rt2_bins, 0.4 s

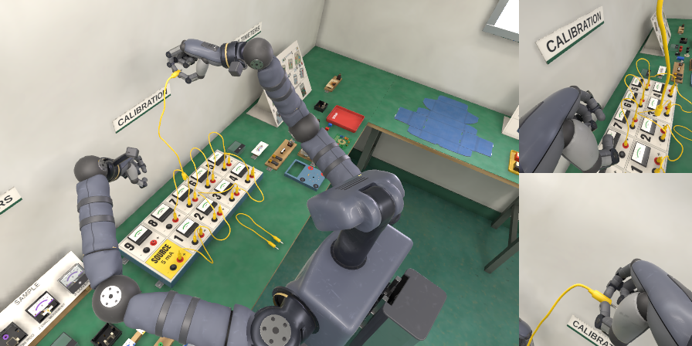R 635 -18 662, 47 44 -77, 73 30 62, 0, tips 18 36 106, 19 56 107, 6 45 62, -10 43 56, -22 42 51. L 648 112 358, -28 -41 -87, -82 57 0, 12, tips 17 -28 107, 17 -66 108, 6 -44 74, -10 -40 66, -22 -39 59. Base. Camera -19 473 1178, 40 -55 -73, -75 -66 9

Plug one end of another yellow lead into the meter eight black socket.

0 127 127 139 129 124 126 255 128 128 128 128 128 127 128 128 128 128 128 128 128 128 128 128 128 129 128 128 128 222 128 128 128 128 128 128 128 128 128 128 128 128 128 128 128 128 128 128
